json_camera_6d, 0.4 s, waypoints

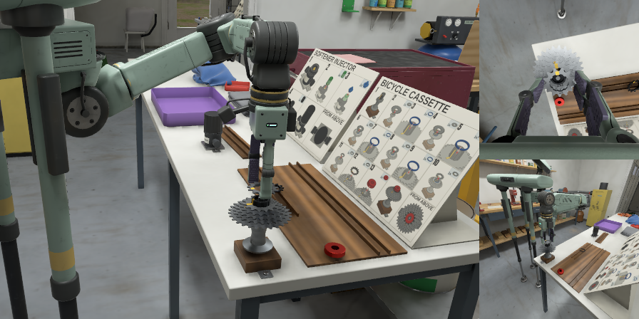R 42 39 866, -5 93 38, -11 -38 92, 54. Base. Camera 1322, 5 -93 -37
{"arm": {"position": [0.042, 0.039, 0.866], "rotation": [-0.993, -0.004, -0.117, -0.107, -0.379, 0.919], "gripper": 0.054}, "base": [0.000, 0.000, 0.000]}

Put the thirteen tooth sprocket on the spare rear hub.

{"arm": {"position": [0.039, 0.051, 0.868], "rotation": [-0.991, 0.003, -0.133, -0.124, -0.379, 0.917], "gripper": 0.046}, "base": [0.000, 0.000, 0.000]}
